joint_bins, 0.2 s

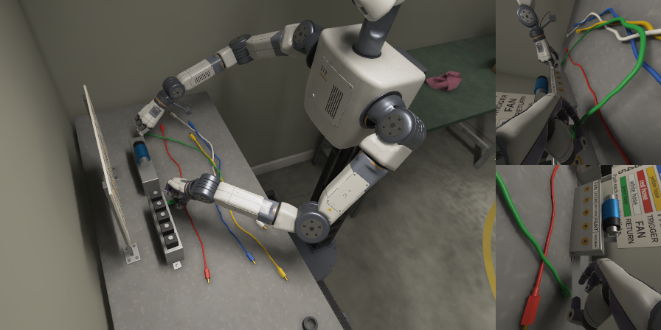R joints 29 55 -45 74 68 -22 -59, 635 -440 34, 49 -38 -79, 61 79 0, 14, tips 17 27 106, 17 67 108, 7 44 74, -10 40 66, -21 39 60. L joints 36 9 -49 74 44 -48 -61, 610 -50 35, 51 1 -86, -2 100 0, 0, tips 18 -36 105, 19 -52 107, 7 -45 63, -10 -42 56, -22 -42 51. Torso joints 832. Base. Camera 716 612 1026, -32 -56 -76, -91 40 9

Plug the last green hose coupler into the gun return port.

128 125 128 123 128 131 127 36 128 128 128 128 128 128 128 128 128 128 128 128 128 128 128 128 128 128 128 128 128 128 1 128 128 128 128 128 128 128 128 128 128 128 128 128 128 128 128 128 128 128
